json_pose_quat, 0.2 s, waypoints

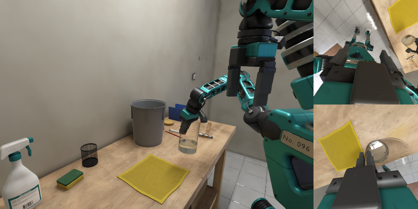R 287 -447 194, 21 -26 -94, -86 -50 -5, 10. L 281 -41 463, 0 0 -100, 0 -100 0, 94. Camera 575 331 545, -18 -95 -25, -98 18 2
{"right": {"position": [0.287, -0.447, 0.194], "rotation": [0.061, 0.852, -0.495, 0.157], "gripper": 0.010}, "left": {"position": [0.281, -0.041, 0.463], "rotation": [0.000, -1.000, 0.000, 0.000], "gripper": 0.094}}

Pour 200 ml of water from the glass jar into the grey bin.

{"right": {"position": [0.310, -0.462, 0.240], "rotation": [0.029, 0.848, -0.497, 0.182], "gripper": 0.000}, "left": {"position": [0.281, -0.040, 0.463]}}
